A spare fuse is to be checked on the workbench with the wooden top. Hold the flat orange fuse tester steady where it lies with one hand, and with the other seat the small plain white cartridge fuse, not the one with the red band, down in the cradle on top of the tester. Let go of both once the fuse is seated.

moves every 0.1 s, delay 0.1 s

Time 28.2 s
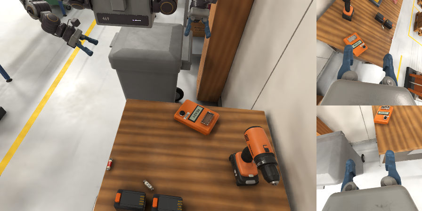C550 R430630440581559493494496400072e347577488 L538608425495564423402484493072e496543487

hold
B501501503
B503502511
B507504522
B510506534
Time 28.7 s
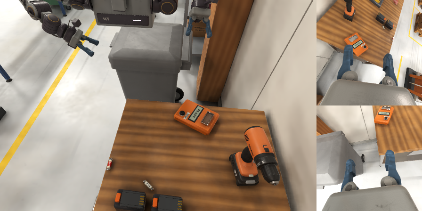C550 R433630438581559495497496400072e349577484 L541608426497564423402484490072e498543486

B513508544
B516509554
B519511562
B521513569
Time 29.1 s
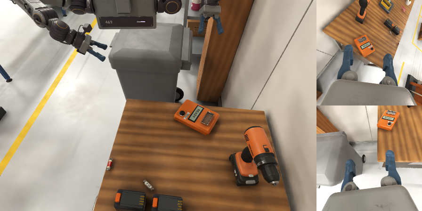C550 R448630428581559508512496401072e358577461 L557608433509564424404484475072e505543486

B522514574
B523515578
B523515581
B524515582
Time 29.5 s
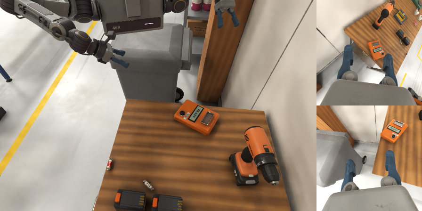C550 R474630418577559526534496406072e378577430 L578608447526564427412484455072e516543487

B523515581
B523515578
B521514573
B520512567
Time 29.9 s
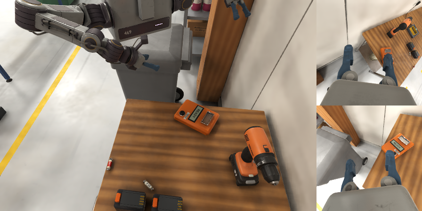C550 R501630414569559543555496417072e405577403 L596608466542564435425484436072e526543491

B518511560
B515509552
B512507542
B509505531
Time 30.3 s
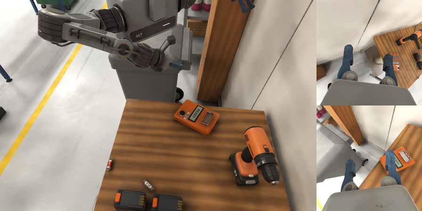C550 R519630415561559553567496426072e426577390 L605608481551564443436484425072e532543495

B507504520
B503502509
hold
hold
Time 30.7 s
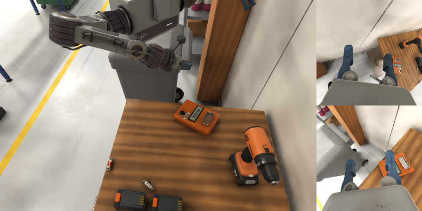C550 R524630415559559555570496429072e432577387 L607608485553564445439484423072e533543496

hold
hold
hold
R495500486499504501460 L505510493501503500460e518503491
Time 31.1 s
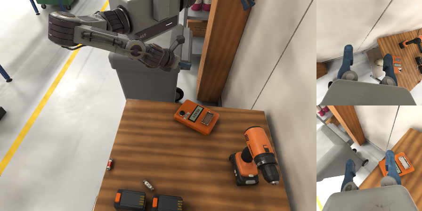C550 R523630415560559555570496428072e432577387 L607608485553564445439484423072e533543496

R489501472499508502460 L511520484502507501460e533506485
R484501455498513502460 L513532474503511501460e544510483
R480503447498516503463 L510538467503513502500
R478504440498518504500 L502541461504515501460
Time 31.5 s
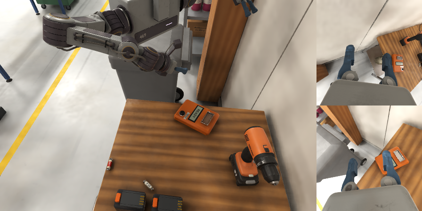C550 R519631403565561546560496420051e424580389 L611617478546567441431485429058e545546490

R476506437498519505500 L493542456504517501460
R476508434498520505500 L483541453504517501460
R475510434498521506500 L475538452504517501460
R475511434498522506500 L468535453505517501500e498513478
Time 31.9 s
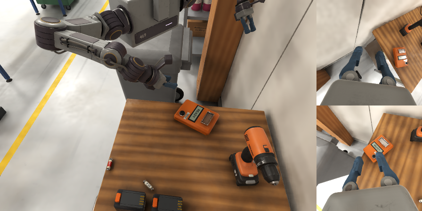C550 R511633381570565530541497409031e417584391 L607630462533570437419488443023e553551482

R475513434498523506500 L463533455505517501500e493506487
R476515436498523506500 L459530456505517501500e492500496
R477518438499524506500 L456527458505517500500e492498499
R478519441499524507500 L453524459504516500500e492497500
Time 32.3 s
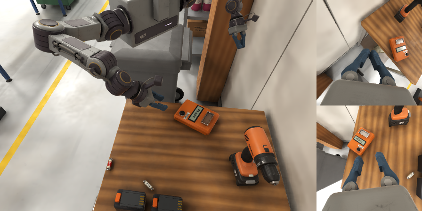C550 R502638360571570510516498401031e416585391 L593641447520574436409490460000e550553478

R479520444499524507500 L452523460504516500500e494498500
R481521448500524507500 L451523461505517500500e496500499
R482523452500524506500 L450522462505517499500e499502498
R484524457501524506500 L449521463505518499500e503504496
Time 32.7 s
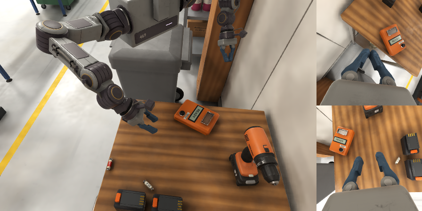C550 R495645342565575492489499401031e419586389 L577650434508578437403492478000e549553478

R484525461501524506500 L448521464505518498500e507506494
R487525465501524505500 L448522466505519498500e510510491
R488527469501524505500 L448522467505520498500e513514488
R489527473502524505500 L451522470505521498500e513518485
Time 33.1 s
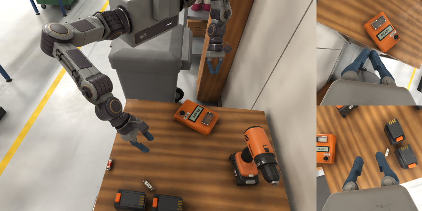C550 R490654330556579477462500407031e424587386 L559657422497581441400495499000e552556475

R490527477502524505500 L454522473505522497500e513520483
R492527481503524505500 L460522477505522496500e514522483
R493529484503523505500 L465522481505521496500e514524484
R495532487503519504500 L472522485504519497500e513525485
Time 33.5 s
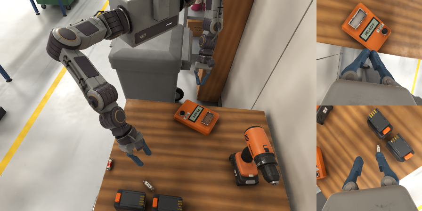C550 R487663322544583466439500421031e430589383 L545665413486585449403499524000e556564469

R496536490502514503500 L477523488503516497500e511525485
R497537494 L483526491502510498500e512527485
R499535497 L488527494501505499500e512528487
R499525499 L494520497e510521492
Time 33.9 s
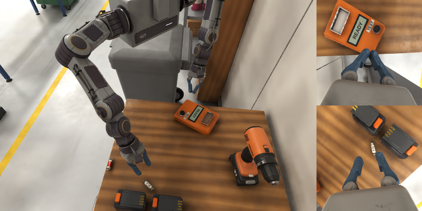C550 R486675320537585463429500429031e435594380 L538674410481587454407500538000e560573463

L498511500e505511496
R500504500
hold
hold
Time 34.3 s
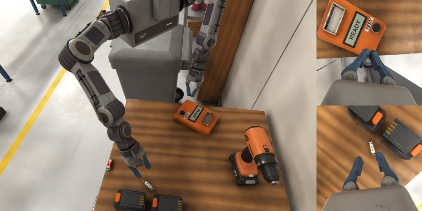C550 R486678320537585463429500429031e436596380 L537676410481587454408500538000e561576462

hold
R506515490 L495510492
R510528482500499500500 L491520485e502525489
R511536482 L490525485e503531487
R508532488 L493523490
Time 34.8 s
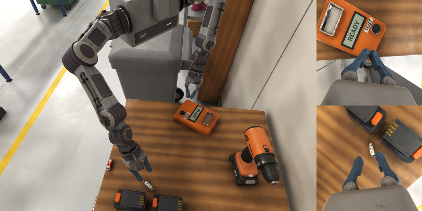C550 R487684316537585463430500429031e443602378 L535680407481587454408500538000e561582460

R504525495499499499500 L496518496
R501519498 L498515498e504515497
R500514498 L500512499e507514499
R500512499 L500510499e508514500
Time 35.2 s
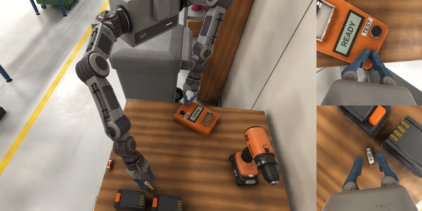C550 R489692314538585464431500428031e447608378 L534687405481587454408500538000e562588458

R500508500500500500500
L500505500
hold
R500500500
